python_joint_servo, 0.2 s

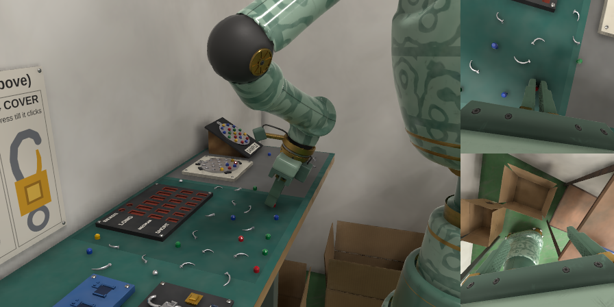R joints 32 -10 15 90 96 155 97, 479 -267 153, 0 0 -100, 0 -100 0, 110. L joints -28 58 -31 125 25 -87 139, 180 373 18, 22 31 -93, 81 -58 0, 8. Torso joints 420. Base. Camera -585 639 392, 93 -21 -31, -22 -97 -1
right.servo_j([0.565, -0.171, 0.270, 1.579, 1.681, 2.707, 1.689])
right.gripper.move(0.110)
left.servo_j([-0.496, 1.010, -0.543, 2.182, 0.431, -1.510, 2.428])
left.gripper.move(0.008)
torso.move(0.420)
base.move(0.000, 0.000, 0.000)

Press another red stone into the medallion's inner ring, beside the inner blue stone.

left.servo_j([-0.500, 1.010, -0.542, 2.186, 0.430, -1.513, 2.431])
left.gripper.move(0.000)
